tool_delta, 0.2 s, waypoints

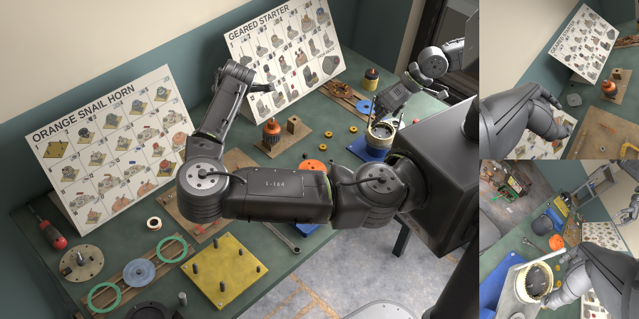R 395 1026 1075, -11 98 19, -86 1 -52, 45, tips 13 0 105, 12 79 105, 5 36 62, -8 34 55, -18 33 50. L -25 892 971, 0 100 0, 25 0 -97, 19, tips 13 -17 104, 13 -62 105, 6 -36 62, -8 -34 55, -18 -33 50. Base. Camera 1164, -1 74 67, 100 1 0

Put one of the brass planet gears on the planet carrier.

R467500457500494498496t500504500i500496500m500501500r500500500l500500499 L500500500t500500501i500499500m500500500r500500500l500500500 B500500500
